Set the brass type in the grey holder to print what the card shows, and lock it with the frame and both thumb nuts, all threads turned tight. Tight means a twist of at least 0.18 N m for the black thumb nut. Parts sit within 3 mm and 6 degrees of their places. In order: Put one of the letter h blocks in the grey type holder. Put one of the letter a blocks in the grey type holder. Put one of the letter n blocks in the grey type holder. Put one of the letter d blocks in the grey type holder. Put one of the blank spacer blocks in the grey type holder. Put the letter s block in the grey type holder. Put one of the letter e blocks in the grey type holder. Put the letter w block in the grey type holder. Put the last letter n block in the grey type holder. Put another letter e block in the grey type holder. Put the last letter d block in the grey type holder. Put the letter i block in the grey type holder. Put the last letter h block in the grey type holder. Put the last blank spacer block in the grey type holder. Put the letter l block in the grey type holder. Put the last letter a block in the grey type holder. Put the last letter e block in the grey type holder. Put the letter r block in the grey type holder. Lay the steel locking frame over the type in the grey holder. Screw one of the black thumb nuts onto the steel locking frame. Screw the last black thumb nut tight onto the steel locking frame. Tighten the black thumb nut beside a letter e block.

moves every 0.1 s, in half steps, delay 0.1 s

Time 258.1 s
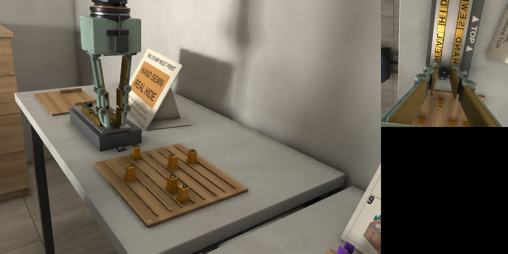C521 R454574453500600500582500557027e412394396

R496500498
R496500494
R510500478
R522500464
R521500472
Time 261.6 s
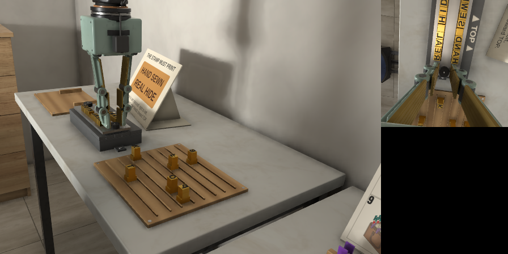C521 R454574453500600499582500557027e413394396

R520502465
R521502472
R511500494
R492500523
R478500534
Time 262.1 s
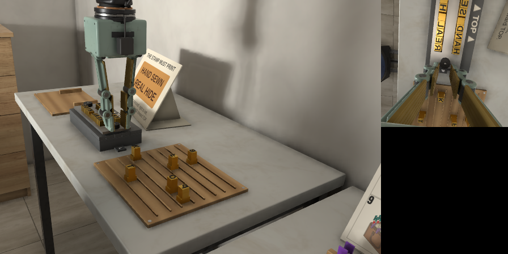C521 R457574449500600500582500557028e415394393

R478500525
R490500502
R508500477
R520500465
R520500474
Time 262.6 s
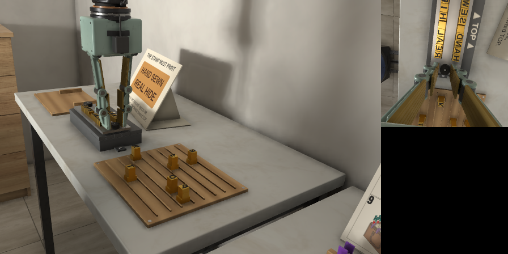C521 R455574451500600500582500558028e413394395

R511500496
R491500520
R477500532
R480500526
hold
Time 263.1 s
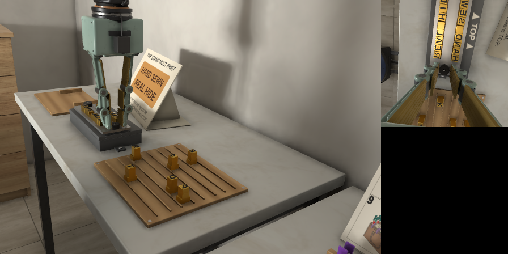C521 R454574453500600500582500557027e413394395

hold
R498500499
R496500494
R508500477
R522500464
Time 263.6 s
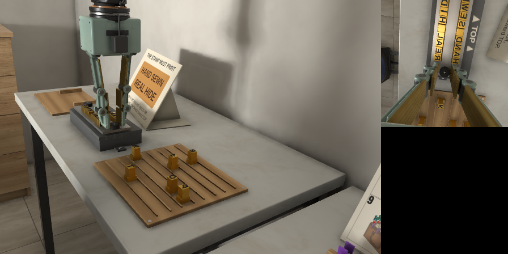C521 R454574453500600500582500557028e412394396

R523500473
R511500494
R491500520
R477500533
R480500526
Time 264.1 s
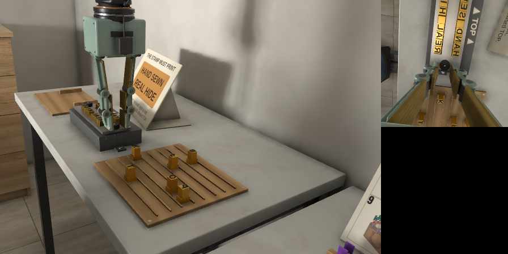C521 R456574451500600501582500557028e415394394

R493502510
hold
hold
R508498486500500500503
R516498474500494500500
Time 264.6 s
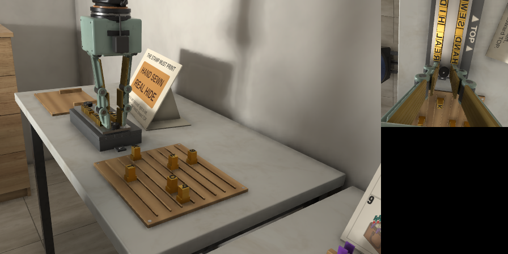C521 R454574453500600500582500557027e413395396

R514500482500466500500
R508502497500434500500
R504500506500420500500
R504500506500424500470
R503500503500452500500
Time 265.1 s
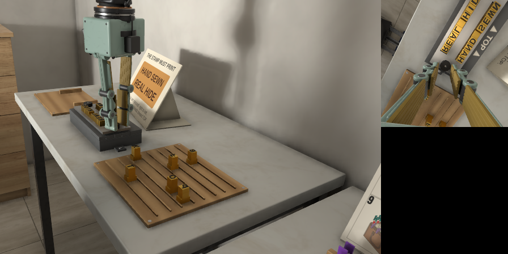C521 R457573451500600500546500589030e414394395

hold
R500500500500498500500
hold
hold
R497500497500536500500
R496500494500570500500
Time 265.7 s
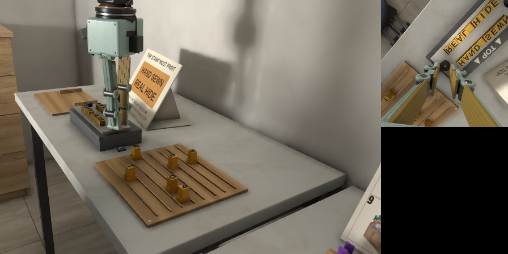C521 R457574451500600500532500595024e415395395

R494500493500582500500
R494500493497584501500
R495500496497582501500
R493500497497580501500
R493500497500580500500
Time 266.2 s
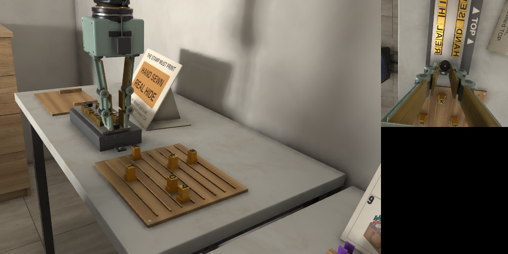C521 R456574450500600500587500550025e414393394

R494500499499580502500
R494500499499574502500
R496500500499548502500
hold
hold
